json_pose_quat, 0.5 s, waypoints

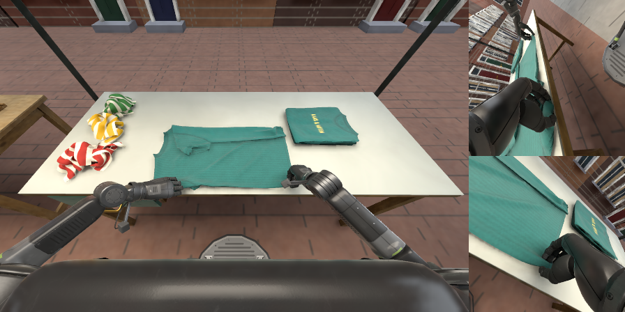R 368 -246 816, 0 0 -100, 100 0 0, 15, tips 15 32 124, 21 63 125, 4 62 125, -12 63 121, -27 63 109. L 319 259 815, 38 -1 -93, -16 98 -7, 33, tips 15 -22 124, 20 -72 126, 4 -69 125, -13 -69 122, -28 -68 109. Base. Head 0 54. Camera 66 0 1434, 58 0 -81, 0 -100 0
{"right": {"position": [0.368, -0.246, 0.816], "rotation": [0.001, -0.706, -0.708, -0.001], "gripper": 0.015, "thumb": [0.015, 0.032, 0.124], "index": [0.021, 0.063, 0.125], "middle": [0.004, 0.062, 0.125], "ring": [-0.012, 0.063, 0.121], "little": [-0.027, 0.063, 0.109]}, "left": {"position": [0.319, 0.259, 0.815], "rotation": [0.191, -0.085, 0.978, -0.020], "gripper": 0.033, "thumb": [0.015, -0.022, 0.124], "index": [0.020, -0.072, 0.126], "middle": [0.004, -0.069, 0.125], "ring": [-0.013, -0.069, 0.122], "little": [-0.028, -0.068, 0.109]}, "base": [0.000, 0.000, 0.000], "head": [0.001, 0.942]}

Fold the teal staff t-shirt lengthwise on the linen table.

{"right": {"position": [0.368, -0.246, 0.815], "gripper": 0.000, "thumb": [0.015, 0.039, 0.125], "index": [0.021, 0.055, 0.125], "middle": [0.004, 0.054, 0.125], "ring": [-0.012, 0.056, 0.121], "little": [-0.027, 0.053, 0.109]}, "left": {"position": [0.319, 0.259, 0.814], "rotation": [0.190, -0.085, 0.978, -0.018], "gripper": 0.016, "thumb": [0.015, -0.030, 0.124], "index": [0.021, -0.061, 0.125], "middle": [0.004, -0.060, 0.125], "ring": [-0.013, -0.059, 0.122], "little": [-0.028, -0.058, 0.109]}, "head": [-0.001, 0.941]}
